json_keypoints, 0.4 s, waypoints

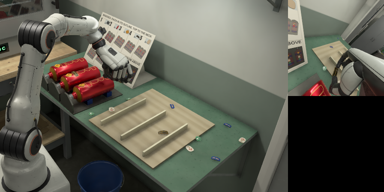R 604 234 111, 3 0 -100, 50 -86 2, 20, tips 24 38 155, 24 95 157, 9 64 89, -14 60 80, -31 59 72. Base. Camera -172 -921 949, 53 65 -55, 80 -60 7
{"arm": {"points": [600.6, 234.4, 230.9, 594.0, 251.3, 110.5, 614.3, 216.4, 111.3], "thumb": [23.8, 37.9, 154.5], "index": [24.4, 95.4, 156.7], "middle": [9.0, 63.9, 89.4], "ring": [-14.4, 59.8, 79.7], "little": [-31.2, 59.3, 72.4]}, "base": [0.0, 0.0, 0.000]}

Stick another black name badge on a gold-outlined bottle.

{"arm": {"points": [509.0, 293.8, 236.8, 507.3, 304.4, 116.6, 510.8, 279.8, 117.0], "thumb": [24.9, 47.9, 151.5], "index": [25.9, 86.4, 153.4], "middle": [9.0, 64.2, 89.4], "ring": [-14.7, 60.5, 79.4], "little": [-30.5, 58.9, 72.3]}, "base": [-0.1, -0.3, 0.000]}
